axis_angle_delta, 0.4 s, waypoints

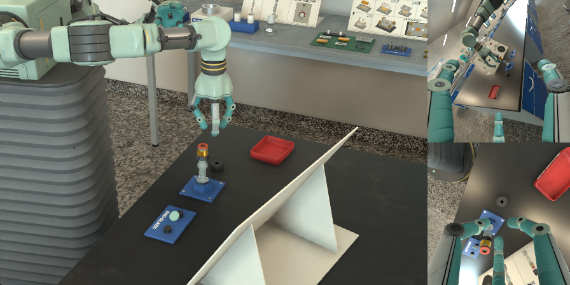R 601 -207 144, 1 0 -100, 97 -26 1, 35, tips 0 -26 146, 22 13 146, -22 13 146. L 415 155 265, 30 -94 -19, -93 -24 -27, 142, tips 0 82 147, 71 -41 147, -71 -41 147. Base. Camera 794 -1396 785, -14 86 -50, 99 16 0

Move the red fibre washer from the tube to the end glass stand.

right position: -1.5 -7.3 1.9; rotation: 0.00 0.08 -1.00 3.5; gripper: 3.6; thumb: 0.0 0.0 0.1; index: 0.0 0.0 0.1; middle: -0.1 0.0 0.1
left position: 0.0 -0.1 0.0; rotation: 0.94 0.23 0.27 0.1
base: 0.0 0.0 0.0
